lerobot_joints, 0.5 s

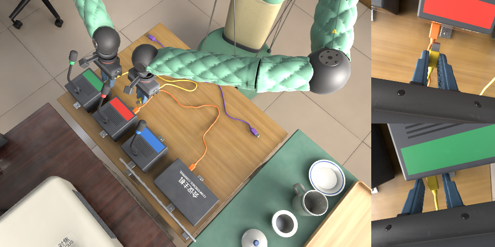R joints 96 57 -111 111 -109 70 -102, 768 -332 49, 25 -8 -96, -33 -95 -1, 30. L joints 94 13 -104 94 -100 70 -115, 783 -166 84, 23 -8 -97, -33 -95 0, 15. Torso joints 574. Camera 1124 164 1017, -33 -14 -93, -45 89 2
{"right_j1.pos": 96.1, "right_j2.pos": 57.1, "right_j3.pos": -110.7, "right_j4.pos": 111.3, "right_j5.pos": -108.9, "right_j6.pos": 69.8, "right_j7.pos": -101.9, "right_grip.pos": 27, "left_j1.pos": 94.3, "left_j2.pos": 12.8, "left_j3.pos": -103.8, "left_j4.pos": 93.8, "left_j5.pos": -100.1, "left_j6.pos": 70.4, "left_j7.pos": -115.1, "left_grip.pos": 14, "t1.pos": 574.3}

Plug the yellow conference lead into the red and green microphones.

{"right_j1.pos": 98.5, "right_j2.pos": 61.0, "right_j3.pos": -109.5, "right_j4.pos": 115.4, "right_j5.pos": -107.3, "right_j6.pos": 72.9, "right_j7.pos": -103.0, "right_grip.pos": 27, "left_j1.pos": 93.0, "left_j2.pos": 8.5, "left_j3.pos": -103.9, "left_j4.pos": 91.0, "left_j5.pos": -100.9, "left_j6.pos": 70.3, "left_j7.pos": -113.4, "left_grip.pos": 0, "t1.pos": 574.2}
